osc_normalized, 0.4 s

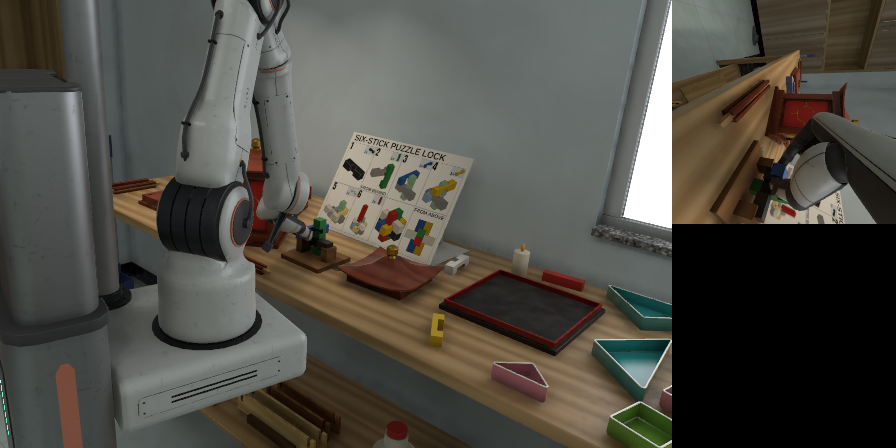R 464 382 80, 75 21 -63, -23 97 5, 9, tips 22 44 177, 22 83 178, 9 64 89, -14 61 79, -31 60 72. Base. Camera -270 -795 585, 55 77 -33, 82 -57 5

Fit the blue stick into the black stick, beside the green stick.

[0.002, -0.010, -0.071, 0.000, 0.000, 0.000, 1.00, 0.000, -0.006, 0.000, 0.000, 0.000, 0.000, 0.000, 0.000, 0.000, 0.000, 0.000, 0.000, 0.000, 0.000, 0.000, 0.000, 0.000, 0.000]
